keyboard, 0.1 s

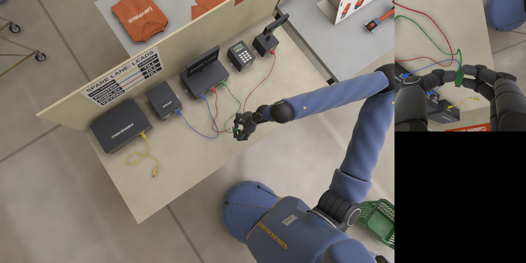R 223 1156 212, -30 95 -10, 10 -7 -99, 8, tips 0 -18 159, 15 11 161, -15 14 161. Base. Camera 1339, 1 99 17, 100 -1 0

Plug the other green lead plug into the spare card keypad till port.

> d19 r3 w19 k1 e4 j1 x8
